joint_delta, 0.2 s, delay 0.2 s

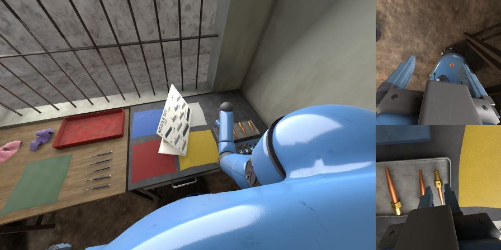R joints 31 17 87 -4 -111 151, 440 -453 890, -14 1 -99, 7 100 0, 26. L joints 73 0 108 0 -108 -28, 180 550 883, 0 0 -100, 71 -71 0, 94. Torso joints 745. Base. Head -25 54. Camera 96 -30 1661, 53 -24 -81, -41 -91 0

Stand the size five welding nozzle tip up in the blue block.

R499501488500510501497 B500500500
